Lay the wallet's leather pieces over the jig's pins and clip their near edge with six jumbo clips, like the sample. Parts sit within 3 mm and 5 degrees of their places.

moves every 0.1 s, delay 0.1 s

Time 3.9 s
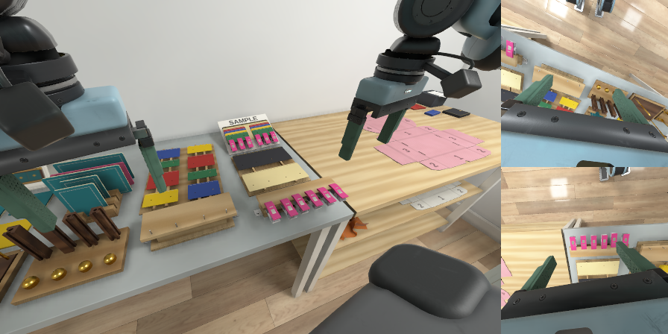C538 R560551329499600499413499450110e626506291 L460546290500600500413500451110e404506238

hold
B500499499
B501496498
B503493496
B504489494
B505485491
B507482489
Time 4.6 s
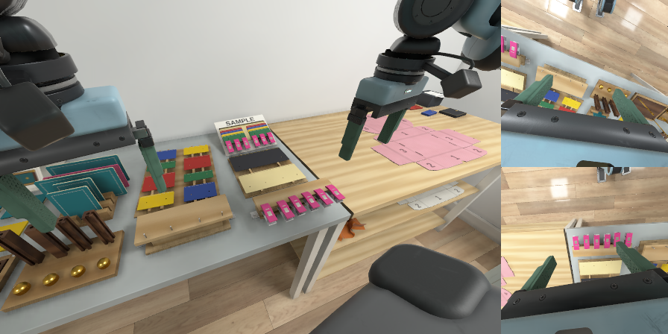C538 R560551329499600499413499450110e627506291 L460546290500600500413500451110e406506240

B508479487
B508475486
B509472484
B510471483
B511469481
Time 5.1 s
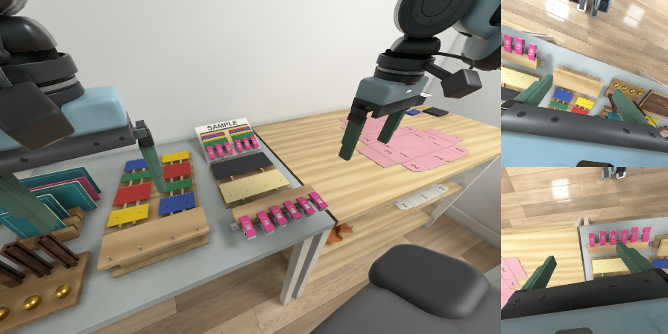C538 R560551329499600499413499450110e628506291 L460545290500600500413500451110e406506241

B512466481
B513464479
B513463478
B512463478
B513462478
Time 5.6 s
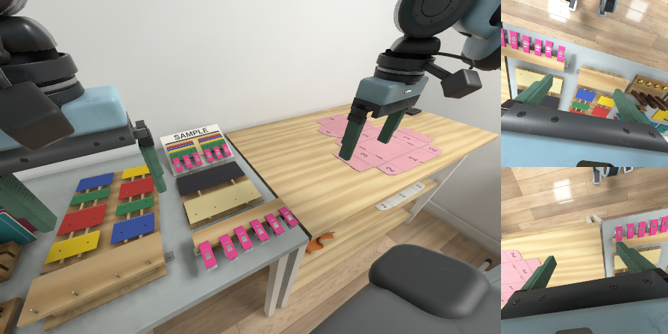C538 R560551329499600499413499450110e628506291 L460546290500600500413500451110e406506241

B513462478
B513462478
B513462478
B512463478
B512465479
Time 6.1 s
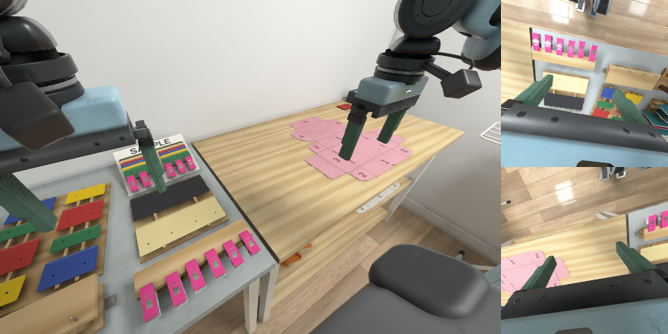C538 R560551329499600499413499450110e628506291 L460546290500600500413500451110e406506241

B512466480
B511468481
B510471483
B509473485
B508476486
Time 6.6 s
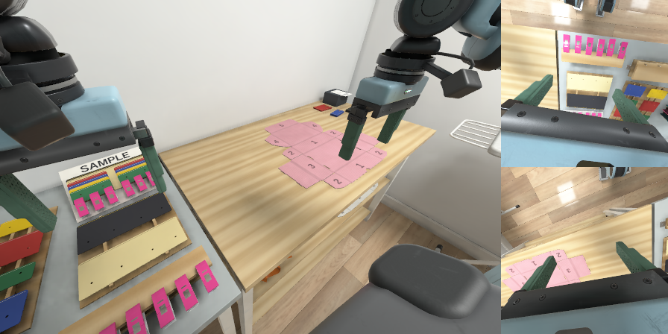C538 R560551329499600499413499450110e627506291 L460546290500600500413500451110e405506240

B508479487
B507482489
B505485491
B504488493
B503492496
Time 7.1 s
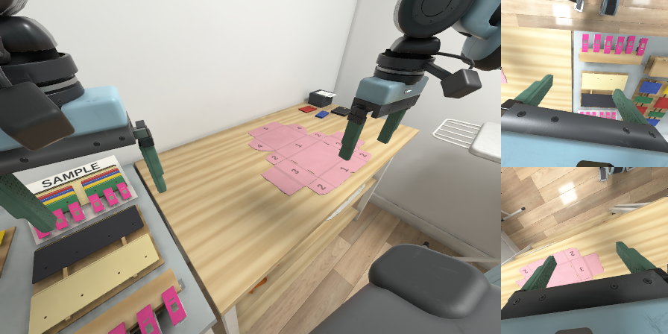C538 R560551329499600499413499450110e627506291 L460546290500600500413500451110e405506239

B501496498
hold
hold
hold
hold
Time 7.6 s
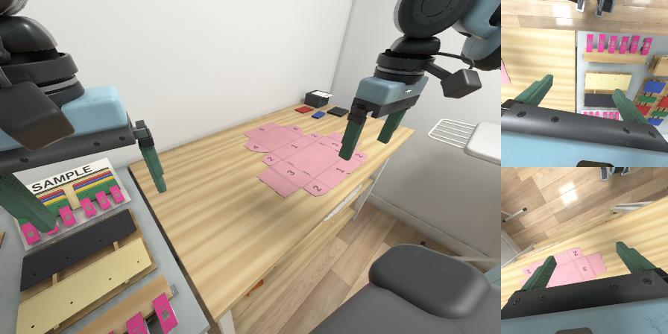C538 R560551329499600499413499450110e626506291 L460545290500600500413500451110e404506238

hold
L499500501500499500500
L496502506501495499500
L489507514501488498500e495511503
L480513524501479496500e492519505
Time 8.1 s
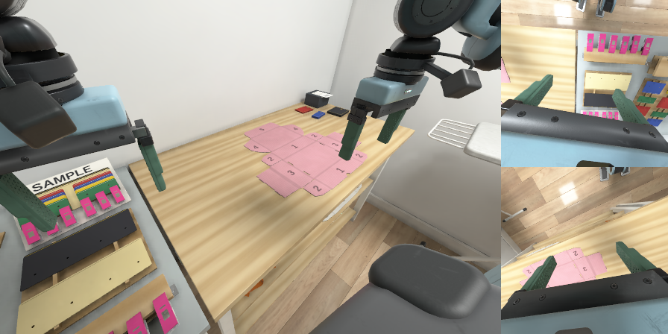C538 R560551329499600499413499450110e626506291 L459546292501600501416501446110e403508239

L471519532502471495500e490525505
L462527536502464495500e488530504
L453536537501458496500e487535503
L445544534500454497500e487538502
L439551528498453498500e487541500
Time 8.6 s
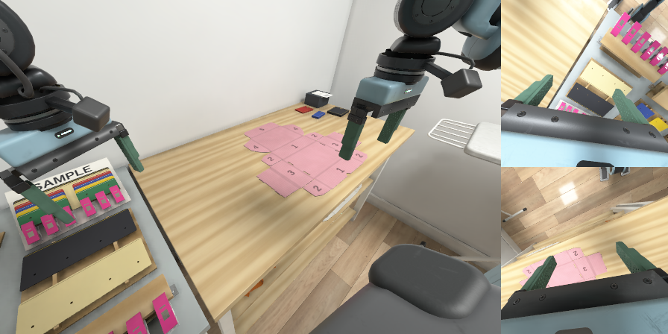C538 R560551329499600499413499450110e626506291 L439561310508600505467508406110e397525241

L437556520497453499500e489540498
L439558511496455501500e491537497
L444555503496460503500e492534493
L453548497496468503500e494528494
L463537494497475503500e495520494
